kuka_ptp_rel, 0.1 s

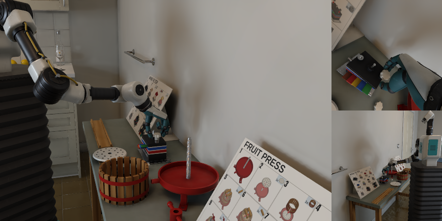R joints -10 47 91 28 -47 30, 399 -532 121, -1 -1 -100, 93 -36 0, 40, tips 14 19 124, 23 74 126, 6 74 126, -10 41 65, -22 39 59. Torso joints 447. Base. Camera -539 -1436 596, 71 65 -27, 68 -74 1

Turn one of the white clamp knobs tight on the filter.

PTP_REL {A1 0.73, A2 1.69, A3 -1.45, A4 9.14, A5 0.96, A6 -12.00}
GRIP(39.7)
